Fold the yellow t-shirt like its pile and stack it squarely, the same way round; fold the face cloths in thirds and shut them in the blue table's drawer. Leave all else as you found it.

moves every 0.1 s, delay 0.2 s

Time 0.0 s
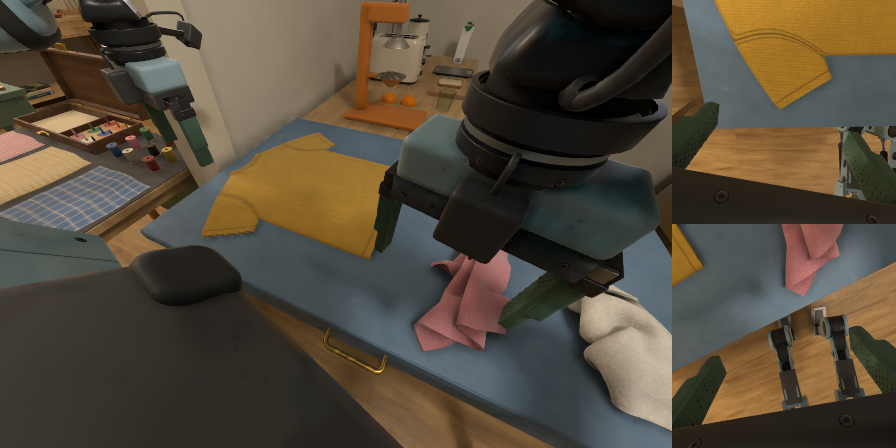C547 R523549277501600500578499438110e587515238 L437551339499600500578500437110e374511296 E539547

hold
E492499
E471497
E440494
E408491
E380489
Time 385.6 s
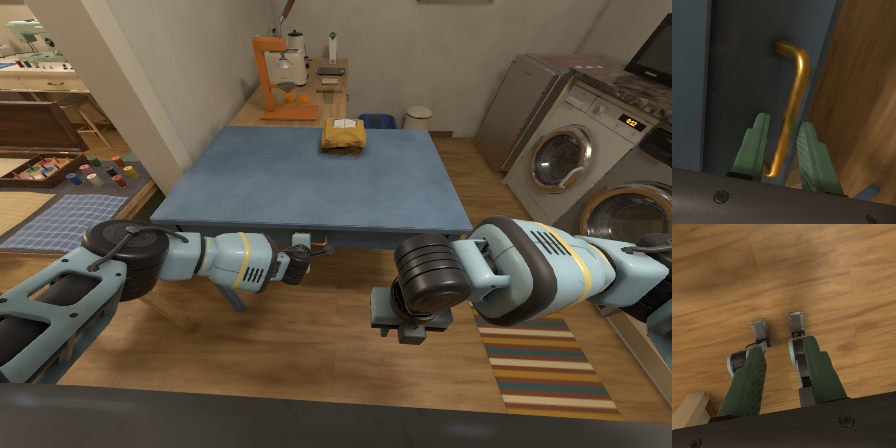C548 R527614284500600500600500495034e604565284 L477656366505561579497579439026e420574297 E503548

L500490489500500500503
L499490488500500500511
L492488484498500501500
L486485480496500501508
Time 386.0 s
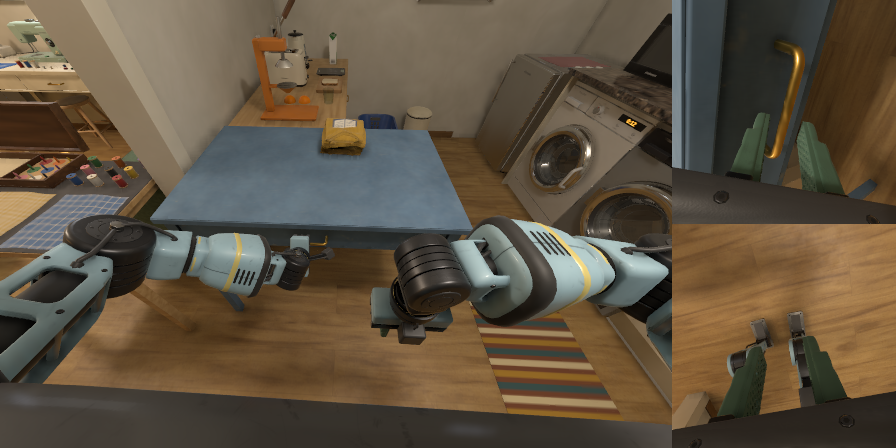C548 R527615284500600500600500495034e604565284 L477653361505562579497579438026e416571297 E503548

L483484479495500500500e477482498
L483484479496500500509e477482497
L484484478496500500500e477483495
L484484478495500500508
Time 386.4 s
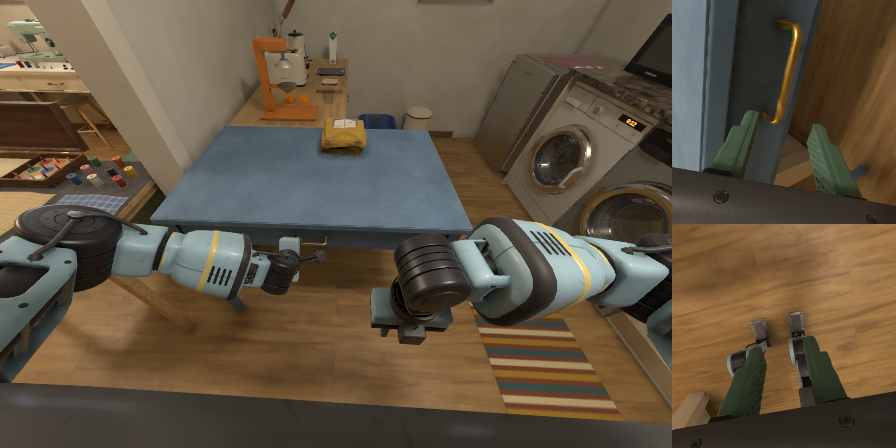C548 R527615284500600500600500495034e604565284 L472647353504565576496576435045e408565297 E503548

L484484479495500501500
L483484479495500501508
L483484479495500500500
L483484478495500500507
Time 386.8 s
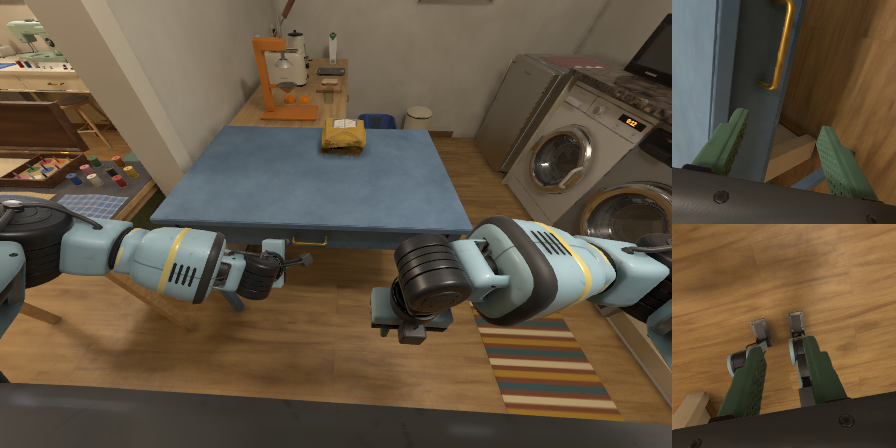C548 R527614284500600500600500495034e604565284 L463638342504571571496571429068e397558294 E503548

L479483478494500500500
L475482479493500500507e475478483
L473482479492500501500
L473482479492500501506
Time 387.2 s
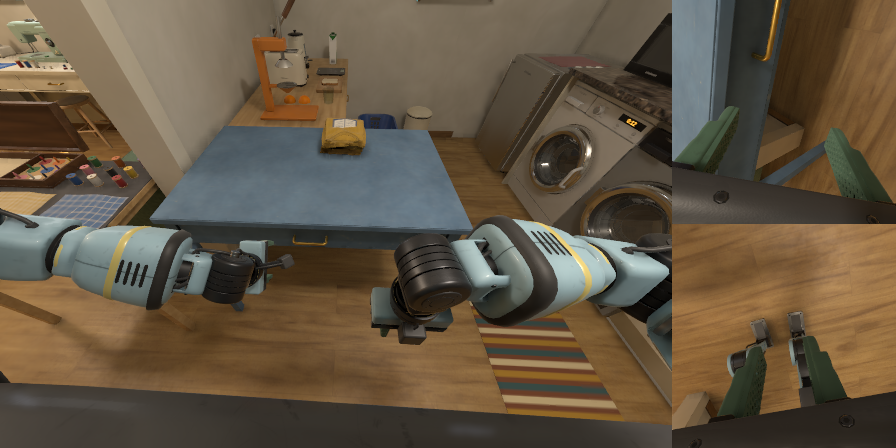C548 R527614284500600500600500495034e604565284 L454631333504577564496564424083e387551288 E503548

L473482479492500500500
L475483480493500500500e471494468
L484490488e483500479
Le494500493
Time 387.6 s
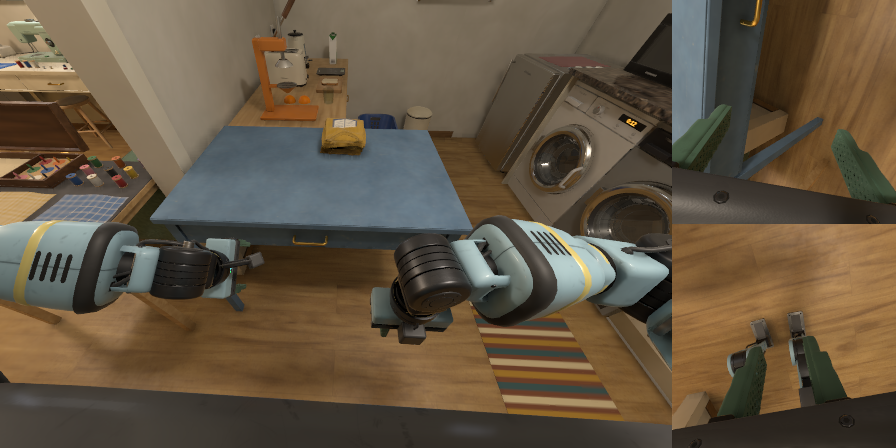C548 R527614284500600500600500495034e604565284 L442622323504583555495555417090e374542277 E503548

L500500501
hold
hold
L500500500499500500500
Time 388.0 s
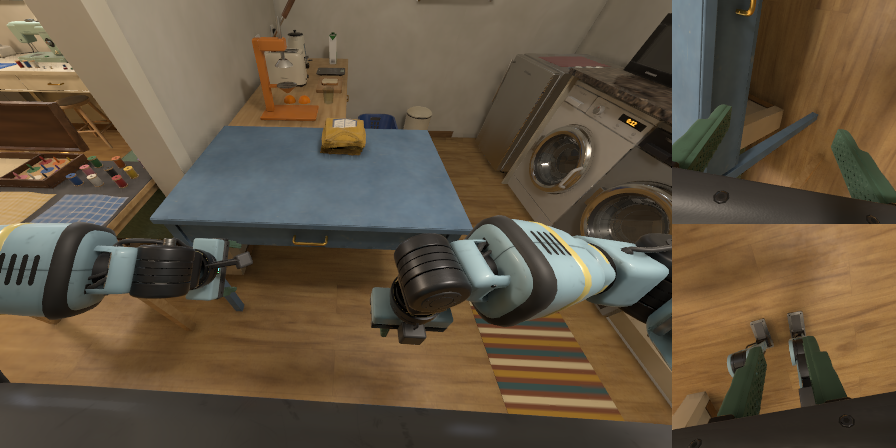C548 R527615284500600500600500495034e604565283 L440621321503584553495554416090e370542272 E503548

hold
hold
hold
hold
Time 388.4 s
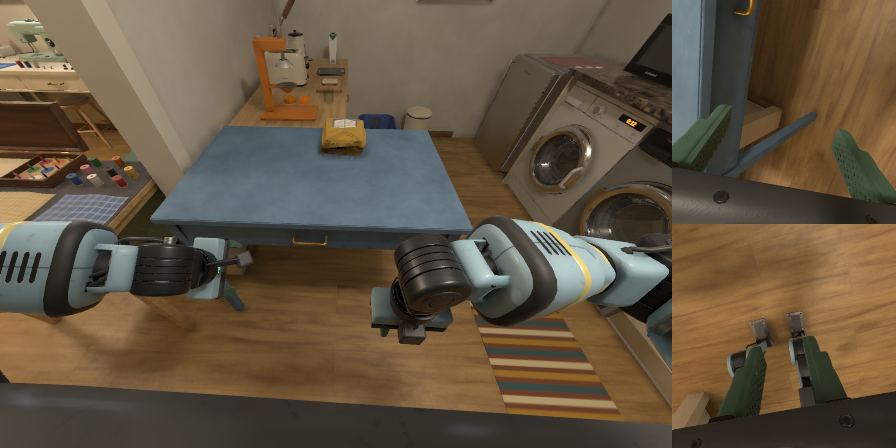C548 R527614284500600500600500495034e604565284 L440621322503585553495553415090e370542272 E503548

hold
hold
hold
hold
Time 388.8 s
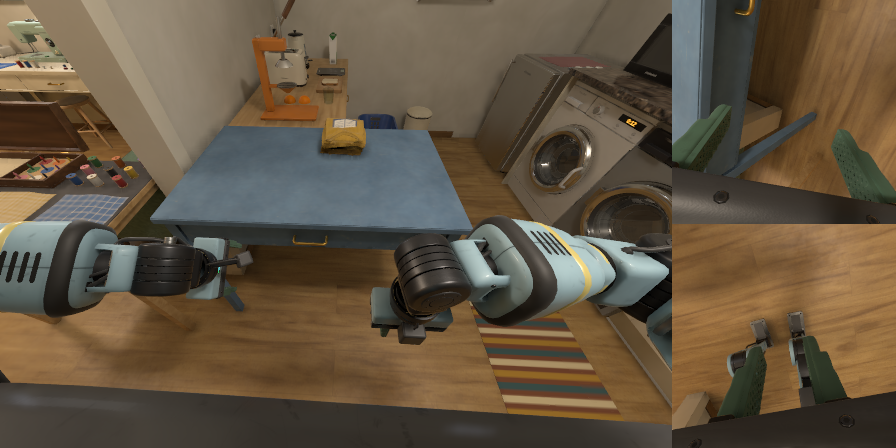C548 R527614284500600500600500495034e604565284 L440621322503585553495553415090e370542272 E503548

hold
hold
hold
hold
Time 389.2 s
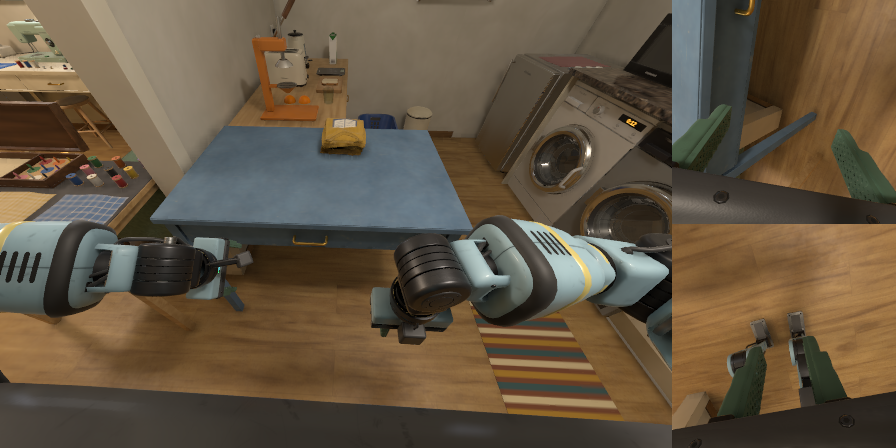C548 R527614284500600500600500495034e604565284 L440621322503585553495553415090e370542272 E503548

done
